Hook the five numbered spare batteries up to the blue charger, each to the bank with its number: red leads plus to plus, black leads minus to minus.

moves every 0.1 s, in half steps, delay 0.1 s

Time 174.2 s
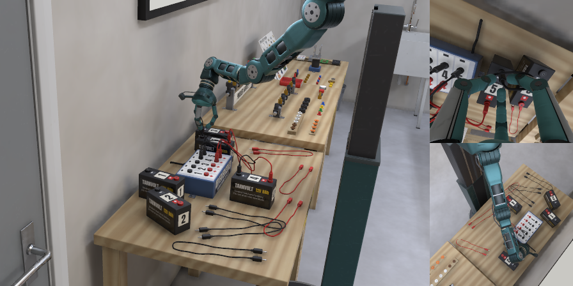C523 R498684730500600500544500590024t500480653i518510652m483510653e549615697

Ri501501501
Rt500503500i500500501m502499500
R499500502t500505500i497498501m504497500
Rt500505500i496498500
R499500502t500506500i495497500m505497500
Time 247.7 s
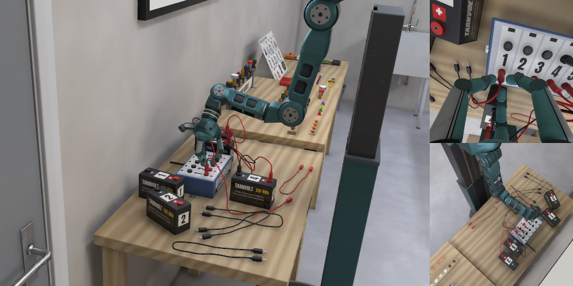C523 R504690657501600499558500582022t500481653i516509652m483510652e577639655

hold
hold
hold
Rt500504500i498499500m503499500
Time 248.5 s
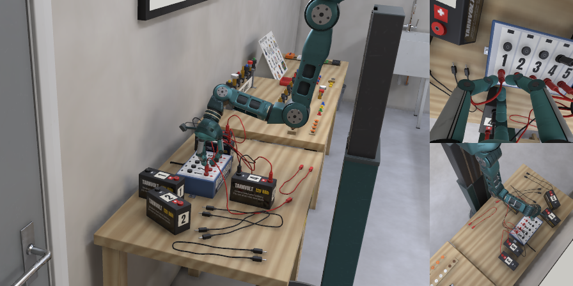C523 R504690657500600500558500582014t500486653i514508652m487508652e578639655

Rt500505500m504498500
Rt500505500i496498500m504497500
Rt500505500i496498500m504497500
R500502500t500505500i496498500m505497500
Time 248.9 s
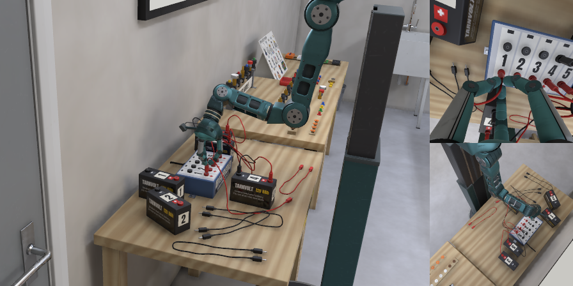C523 R504690657500600500558500582005t500491653i511506652m490506653e578639655

R500508500t500506499i496498500
R500514500t500502499i496498500
R502518501i495497500m502499499
R502520501i495497500
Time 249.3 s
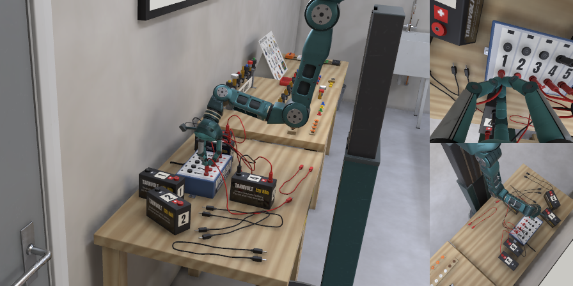C523 R504691657500600500558500582001t500492654i507504653m491505654e578639655

R500522500t500504498i497498498m505497497
R500520500t500507496i493496495m509495495
R502522501t500510495i489494493m513492493
R502524501t500511495i488493493m514492493
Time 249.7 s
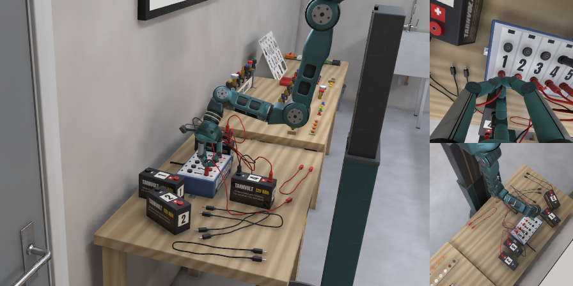C523 R504692657500600500558500582001t500493653i507504653m491505653e578639655

Rt500508497i492495496m510494496
R500526500i492495495
hold
R502528501t500508496i491495495m511494495
Rt500509496i490494494m512493494
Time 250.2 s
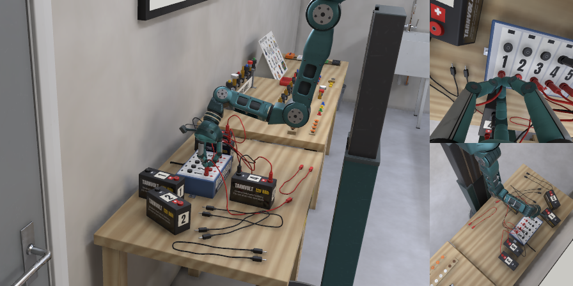C523 R504692657500600500558500582000t500493653i507504653m491505653e577639655

Rt500510495i489494493m513492493
R502526501i488493493m515492493
Ri488493492
Rt500511495
R501528503
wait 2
R499526502
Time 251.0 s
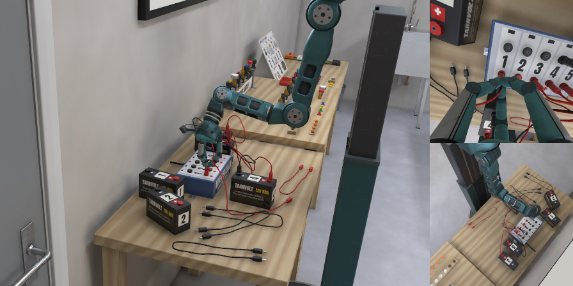C523 R504692657500600500558501582000t500493653i507504653m491505653e577639655

hold
hold
R497502501t500510495m514492493
R500502500t500503497i494497495m508495495
R500504500t500493499i506503499m498501498
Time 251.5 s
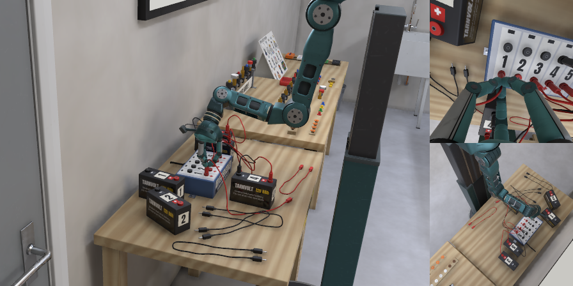C523 R504692657501600500558500582000t500493653i506503652m491505653e577639655

R502500501t500487499i512507500m491505499
R502492501t500485500i514508501m490506500
R502484501t500491500m491505501
R500466500i505503501m496502501
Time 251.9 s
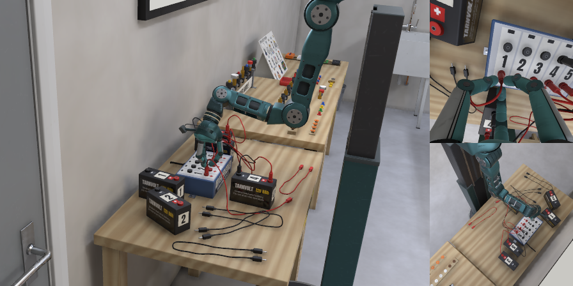C523 R504691657501600500558500582018t500482652i514508652m485509652e578639655

R499450502i501500500
R497430501
R500420496499498502500
R504424476503488508500
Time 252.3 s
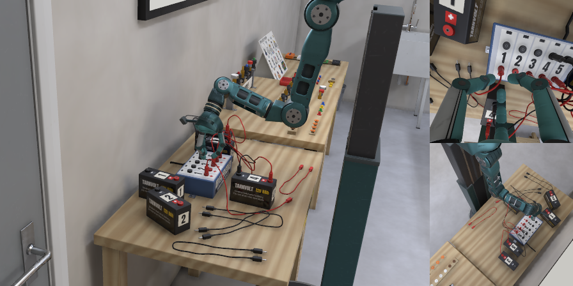C523 R504679657500600500558500582027t500478652i519511652m481511653e575639655

R508440451509476515500
R513460425512462518500
R515476411514454519500
R514494403512452516500
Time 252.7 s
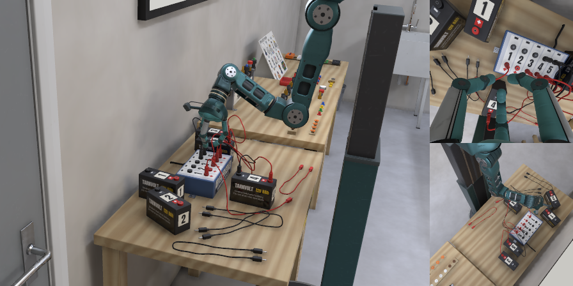C523 R505668646489599505540500592027t500478652i519511652m481511653e579639653

R512512403511452514500
R505526404508454512500
R500536406507458510500
R494542410503464508500
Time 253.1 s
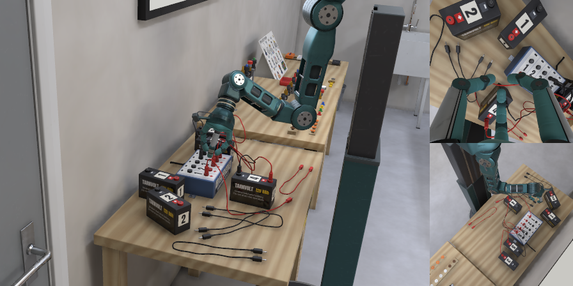C523 R507671626476597508508494600027t500478652i519511652m481511653e581639651

R490546417504468506500
R489538436502476505500
R491526457500484504500
R495514481
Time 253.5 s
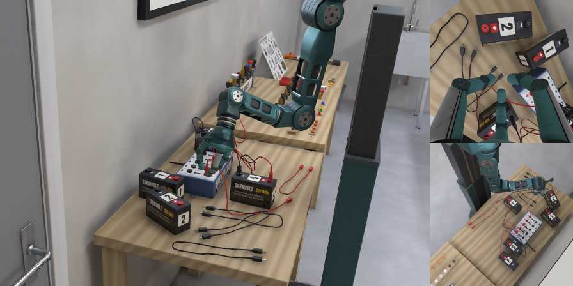C523 R505678611471596506489491599027t500478652i519511652m481511653e579639649

hold
hold
hold
hold
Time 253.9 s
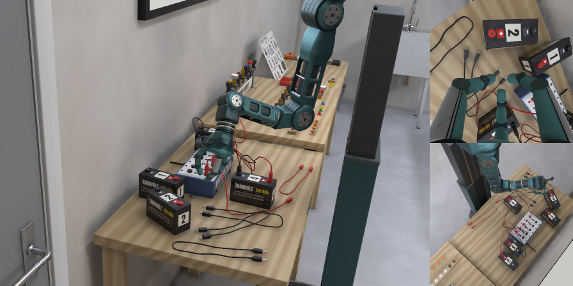C523 R504680609470595504486491599027t500478652i519511652m481511653e578639649

R500510500e500510500
R500526500e498526499
R500542500e500540500
R500548500e500544500
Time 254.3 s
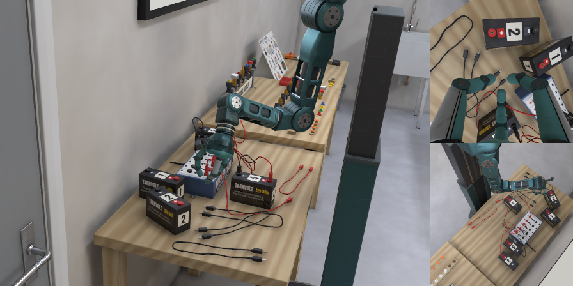C523 R504682609470595504486491599027t500478652i519511652m481511653e578641649

R500548500e500544500
R500536500e498544499
R500518500
hold
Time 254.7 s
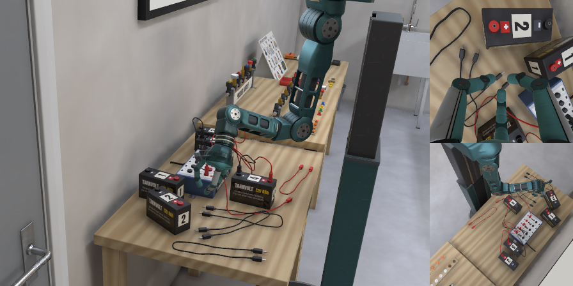C523 R504692609470595504486491599027t500478652i519511652m481511653e578652649

hold
hold
hold
R506512487501490507500
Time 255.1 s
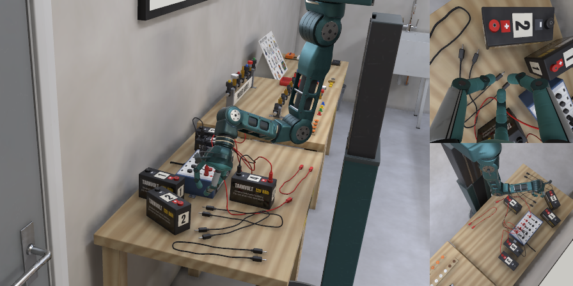C523 R504692609470595504486491599027t500478652i519511652m481511653e578651649

R510522472503480514500
R520534454504470521500
R524540445506462527500
R526544440506458531500
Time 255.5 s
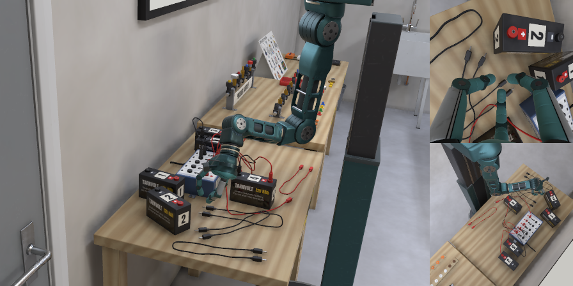C523 R507698600457590500469485594027t500478652i519511652m481511653e583652650

R524542441506458531500
R526542441506458531500
R524542445504460530500
R521534457503468523500
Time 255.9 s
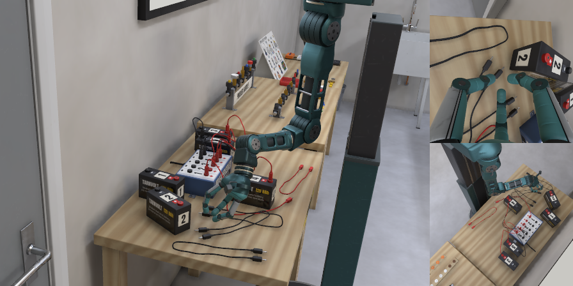C523 R511706589441580491450473582027t500478652i519511652m481511653e586652652

R515522471503478514500
R506508485501488507500
R502504495
hold
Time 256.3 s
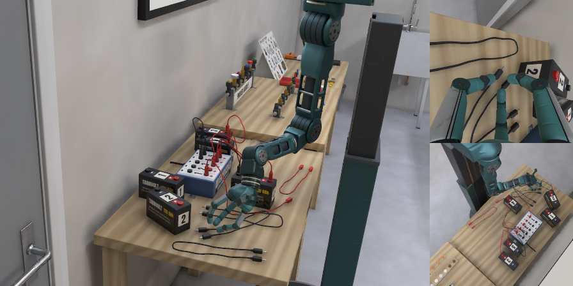C523 R514710584435574483442466574027t500478652i519511652m481511653e587652653

R500500500
hold
hold
R486512496500506500500
R473524492499508502500
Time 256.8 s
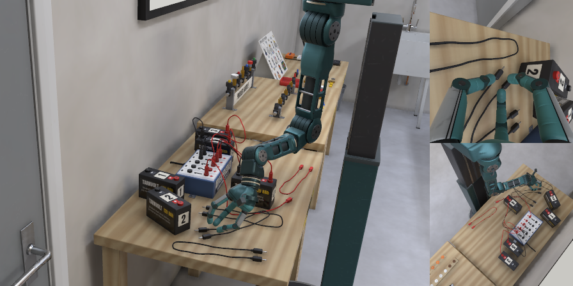C523 R513710584435575484443467575027t500478652i519511652m481511653e586652652

R471536492499506502500
R478538495
R488532497
R496518498
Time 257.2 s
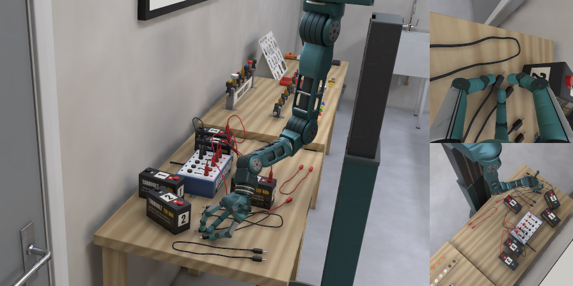C523 R508717582434574486445466577027t500478652i519511652m481511653e583652649

R502510501t500499501
Rt500500501i497498499m503498499
Rt500503499i493496497m507496497
Rt500506498i489494495m511494495
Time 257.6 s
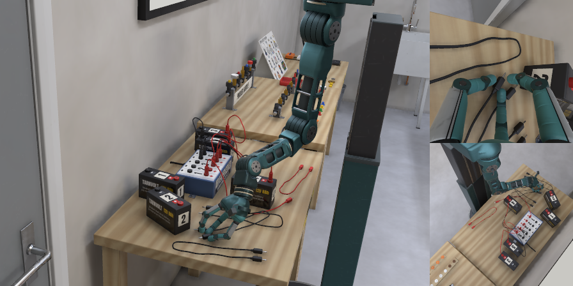C523 R508718582434573485445467577020t500482651i516509651m484509651e582651648

Rt500497501i502501501m497502501
R502506505501500498500t500494503
R502506505t500493504m493504503
R503508503t500492503m494503502
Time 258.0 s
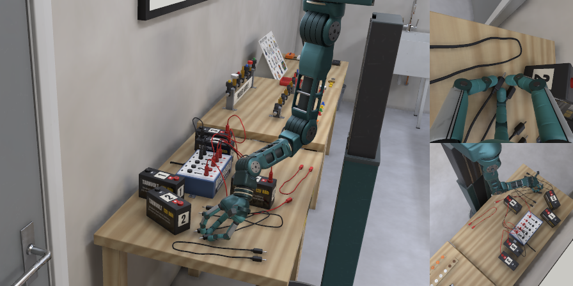C523 R508718582434574485445467577019t500483651i516509652m484509651e582651648

Rt500492503
Rm494503502
Rt500491504
Rt500490504m494504503
Rt500498503i497498500m499500502
Rt500502501i496498500m502499501
Rt500503501m503498501
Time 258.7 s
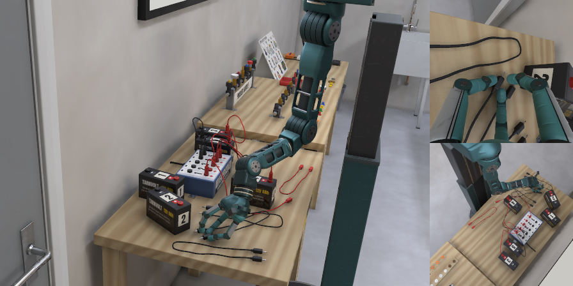C523 R508717582434574485445467577021t500483652i517510652m483510652e582651648

Rt500504500i496498500m504498500
Rt500498500i496498500m499501500
Ri496498500
Rt500498500i496498500
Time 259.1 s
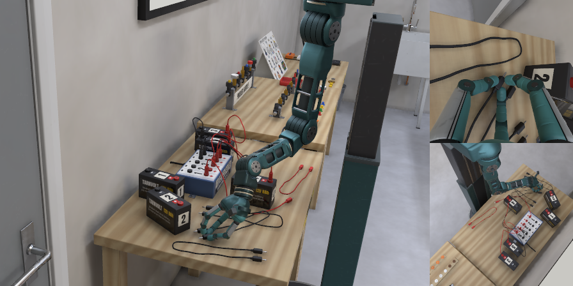C523 R508718582434574485445467577014t500485652i513507652m485508652e582651648

R501510503t500498501i496498500
Rt500497501i496498500m498501501
Ri496497500
Ri499500499
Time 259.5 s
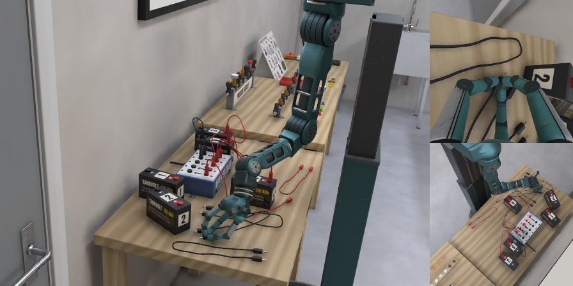C523 R508718582434574485445467577012t500485651i509505653m485509651e582651648

Rt500502499i493496496m505497498
R501506503t500503499
R501500503i493496496
R501490503
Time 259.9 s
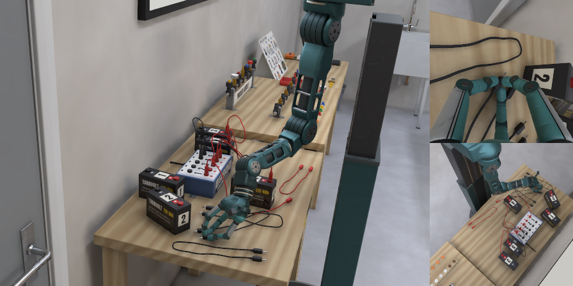C523 R508718582434574485445467577010t500485651i508505652m486508651e582651648

R501478503t500503499
R502470501t500505498m506497497
R502474501t500506498m507496497
R502484501t500507497m508495496
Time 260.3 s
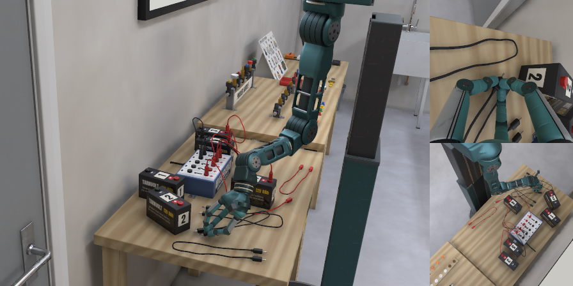C523 R508713582435574485445467577006t500485651i504502649m487508651e583652649

R500492500i497498498m509494495
Rt500508496m509494495
Rm508493495
Ri497498499m508493495
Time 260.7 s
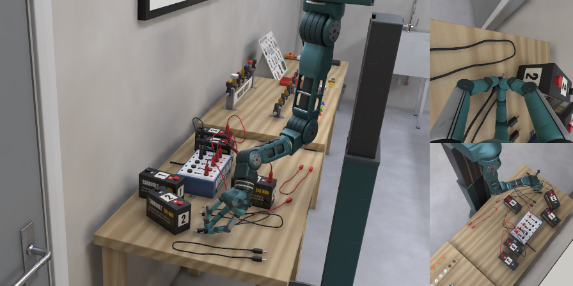C523 R508712582435574485445467577005t500486651i503502649m487507651e583652649

Rm508493495
Ri498499499m508493495
Ri498499499m508492495
R499490506497504497500m508492495
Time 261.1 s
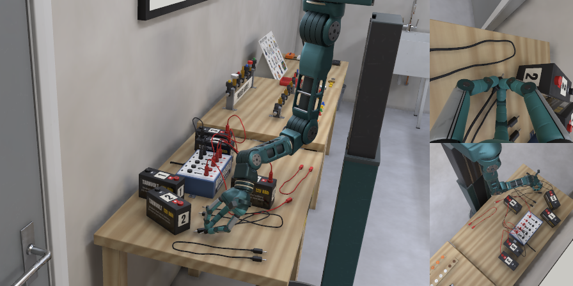C523 R508712582435574485445467577005t500486651i503502650m487507651e583652649

R500470520490512487500i499499500m508492495
R502444531483518475500t499508496m508491495
R504416537474520465500t499508496m508491495
R505402544470522459500t499510496i497498499m509490494
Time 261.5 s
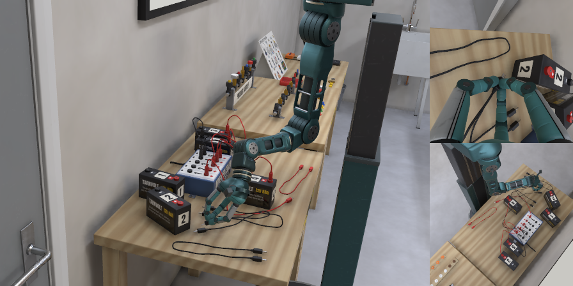C523 R509701587445582483450485585005t500486651i503502650m487507651e585652651

R505400554467522455500t499511495i496497498m511489493
R505408568467524455500t499512494i494496496m512488491
R504418580468526458500t499512493i495497496m512488491
R505430589468530462500t499512493i495497497m512488491
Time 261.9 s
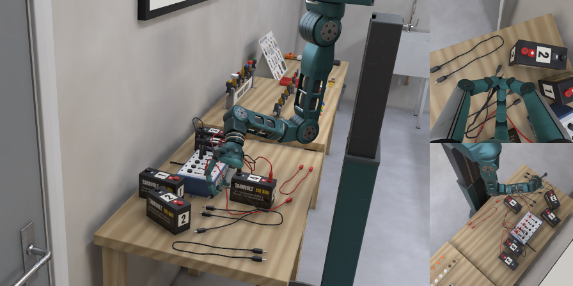C523 R511684598466589471463515591004t500486651i503501650m488507651e585652652

R503440597470534465500t499512493i496497497m512487491
R502448601471536467500t499512494i496497498m512487491
R497454606472538470500t499512494i497498498m512487491
R492460608473540473500t499512493m512487490
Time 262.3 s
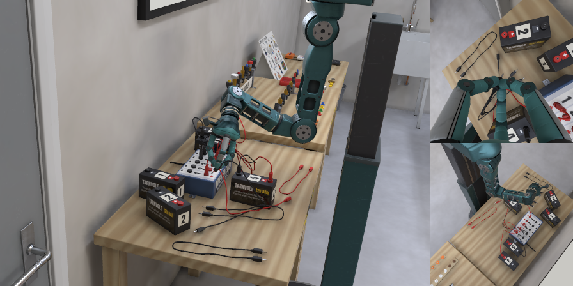C523 R511671621479587456495544590004t500486651i503501650m488507651e584652653

R485468609475542476500t499513493m512487490
R478478610480542480500t499513493i497498499m512487491
R472486610483542484500t499512494i498498499m511487491
R466496607487538485500t499512493m511487491
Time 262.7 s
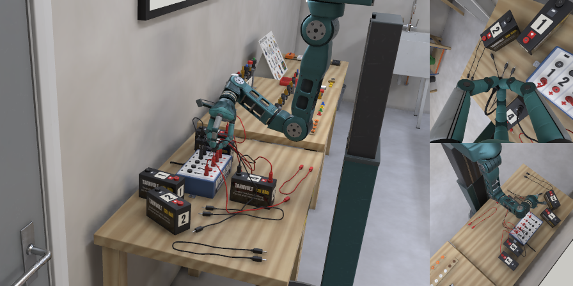C523 R508665643477583449527556578004t500486651i503502650m488507650e580651657

R460506607492536488500t499512493m512486491
R456518605497534486500t499513493i498499499m512486491
R452530599500530480500t499513493m512486491
R451544588502526475500t499512493m511486491
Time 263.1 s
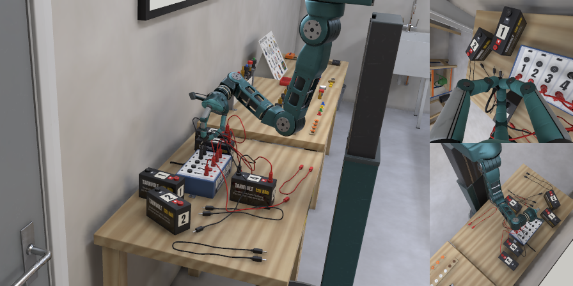C523 R500667662473583450547556568004t500486651i503502650m488507650e574650662

R450562574504520465500t499512493m512486490
R455576552503514453500t499513493m512486490
R465580524497510442500t499513493m512485490
R481568503492508440500t499512494m511486491
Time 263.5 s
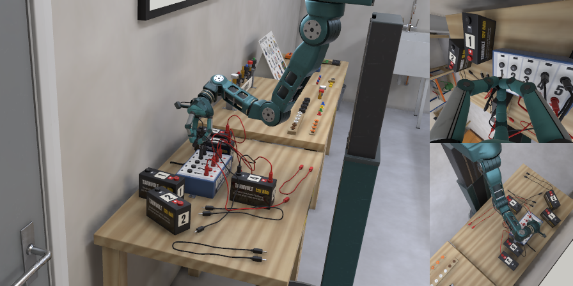C523 R491681675492588453569539561004t500486651i503502650m488507650e562646672

R496548498485508445500t499512494m511486491
R506530501485510460500t499512493m511486491
R506522501491506481500t499513493m512485490
R504516500t499511494i500500499m510487492
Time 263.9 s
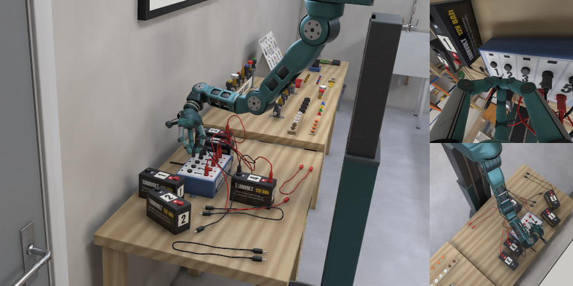C523 R491691675519580443583518553004t500486651i503502650m488507650e548638680

R501508498502500501500t499508496i501500500m507490494
Rt499508496m507490494
Rt499509496m508490495
Rm508490494
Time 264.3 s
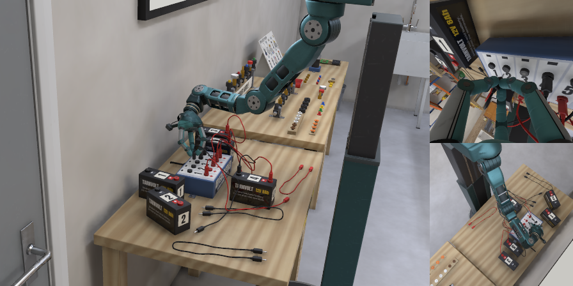C523 R491692675519581444583518553005t500486651i504502650m487507650e549638679

Rt499509495m508490494
Rt499509495m508489494
R500504500t499509495m508490494
R500514500499500502500m508490494
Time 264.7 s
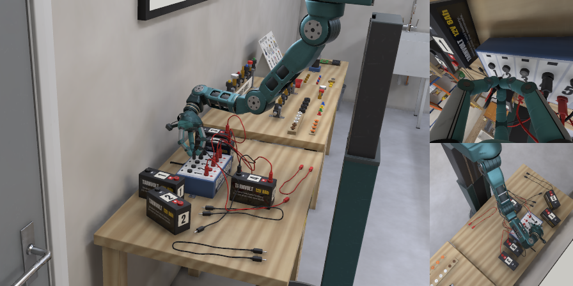C523 R491692675519581444583518553005t500486651i504502650m487507651e549638679

R498520499m508490494
R500520500499500502500t499509496m508489494
Rt499509496m508489494
Rm508489494
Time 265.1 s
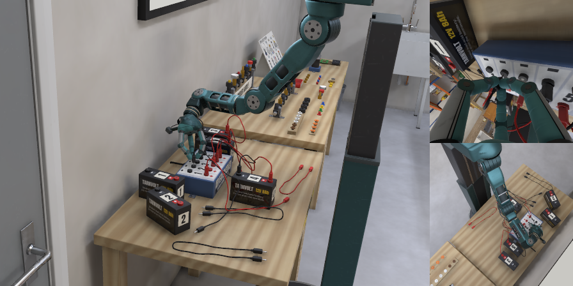C523 R491695675518581444582519553005t500486651i504502650m487507651e548637680

R500504500t499510495i499499500m509488493
Rt499509495m508490494
R500506500t499509495m509489494
R501508498t499511495m510488493
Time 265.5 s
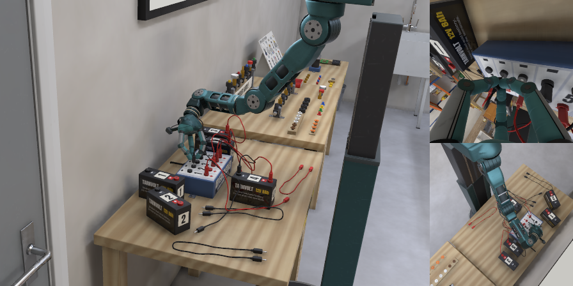C523 R491696675518581444582519553005t500486651i503502650m487507650e548637680

Rt499512494i497498499m511487492
Rt499512493i497498498m512486491
R500506496t499512493m512486491
Rt499512494m512486491
Rt499511494i498499499m511486491
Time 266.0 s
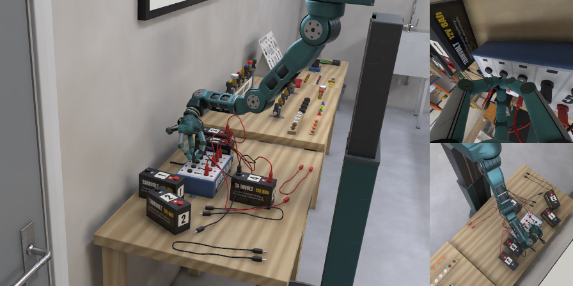C523 R491696675518581444582519553004t500487650i503502650m488507650e548637680

R501506498t499511494m511486492
Rt499512494m511486492
Rt499512494m511486492
R502508496t499512494m510486492
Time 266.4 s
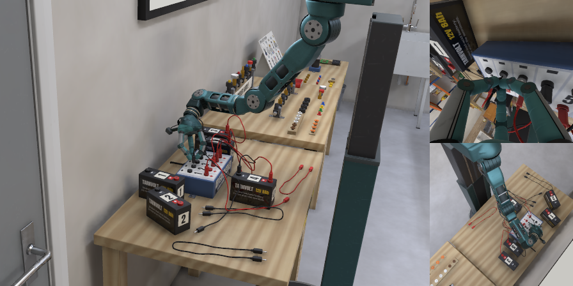C523 R491696675518581444582519553004t500487650i503502650m488507650e548637680

R502510496t499512494m510486492
Rt499512494m510486492
R501508494t499512494m511486492
R500508496t499512493m511486491
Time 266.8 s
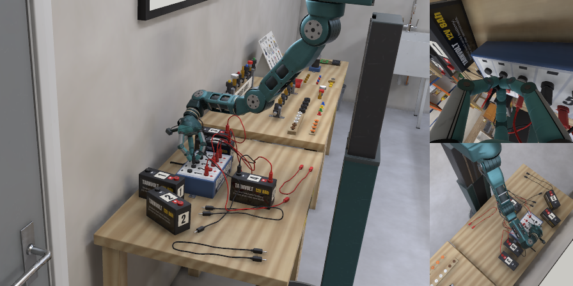C523 R491697675518581444582519553004t500486651i503502650m488507650e548637680

R502508496t499512493m511486491
R502508496t499513493m511486491
Rt499512494m510486492
Rt499512494m510486492
R502508496t499512494m510486492
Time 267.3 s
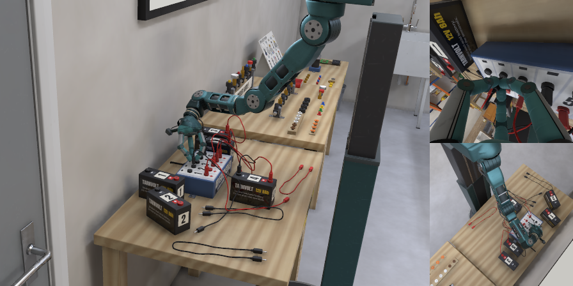C523 R491697675518581444582519553004t500487650i503502650m488507650e548637680

Rt499512494m511486492
Rt499512494m511486492
R499500497t499507497i499499500m506493496
R502500496t500501500i499500500m501499500
Rt500499500i501500500m499500500
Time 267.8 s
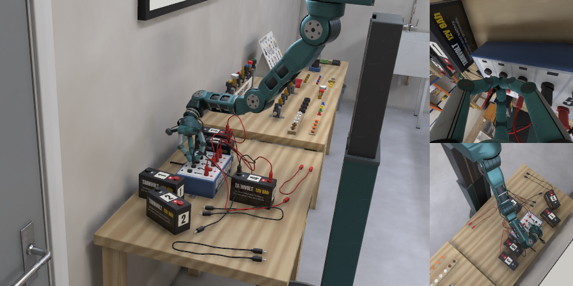C523 R491697675518581444582519553005t500486651i503502650m487507650e548637680

R501500498t500499500i502501500m499501500
R500496500509498504500t500498499i503502500m499501499
R500488496527492512500
R502482490542486518500m499501499
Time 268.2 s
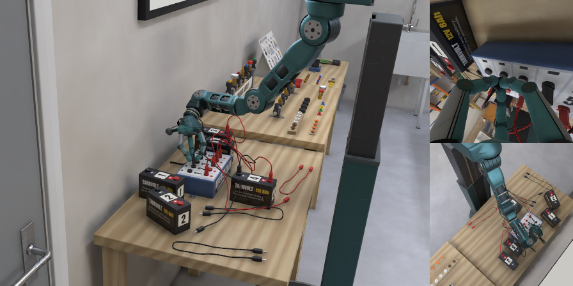C523 R491696675517582445582519554009t500484651i505503650m485509651e549638679

R505476485549482522500
R505476483553482523500t500501500
R505478483553482523500t500500501i506504501m499500501
R505480485548486521500t500499502i509505502m500500502
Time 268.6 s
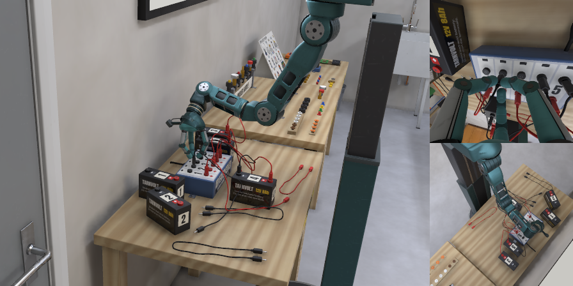C523 R492692673507598482572508569011t500484650i506504650m484509650e560647665

R501486492527492512500t500498501i509505501
Rt500498501i506504501m500500501
Rm499500501
Rt500499501i502501501
